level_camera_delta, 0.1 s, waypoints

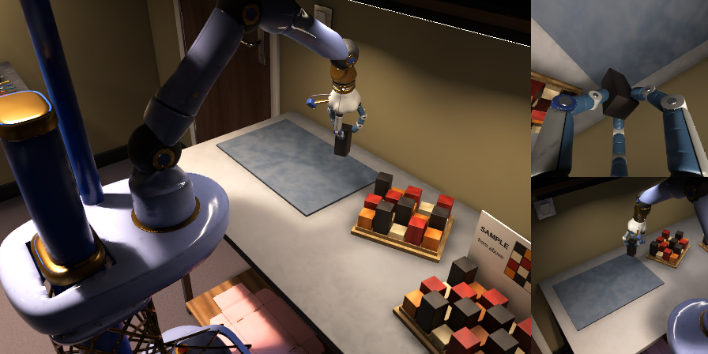R 215 632 1153, 11 97 22, 42 -24 87, 38, tips 0 -26 145, 24 13 146, -25 13 145. Base. Camera 817, -1 57 82, 100 2 0

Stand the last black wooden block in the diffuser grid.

R535492457500500500486t500507497i487496496m513497496 B500500500
